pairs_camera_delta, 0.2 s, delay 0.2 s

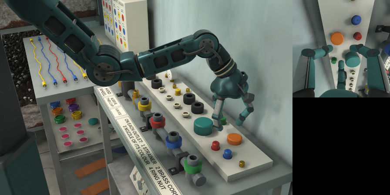R 230 66 951, 5 87 48, -98 -5 18, 52, tips 0 -34 152, 30 17 152, -29 17 152. Base. Camera 1468, -5 -87 -48

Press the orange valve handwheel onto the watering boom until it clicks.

position x=+23 y=+20 z=-14 rotation rx=+0.1 ry=+0.4 rz=-0.3 grip=+1 thumb thumb_x=+0 thumb_y=+0 thumb_z=+0 index index_x=+0 index_y=+0 index_z=+0 middle middle_x=+0 middle_y=+0 middle_z=+0 | base forward=+0 left=+0 turn_left=+0.0
